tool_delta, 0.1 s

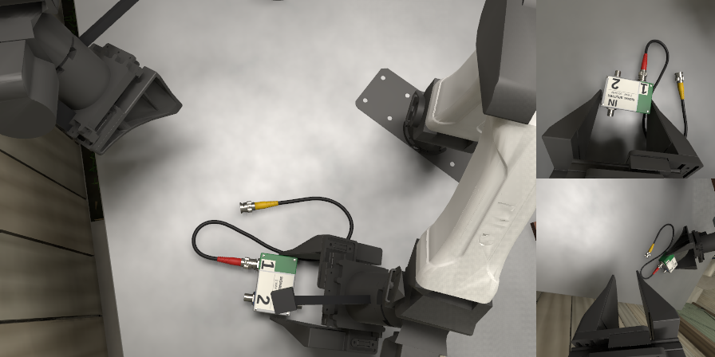R -118 657 226, 41 87 -26, 71 -49 -51, 34. L 18 752 21, -59 80 8, 14 0 99, 75. Camera 776, 0 98 20, 100 0 0

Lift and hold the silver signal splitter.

R500500500500500500501 L500500503500500500500
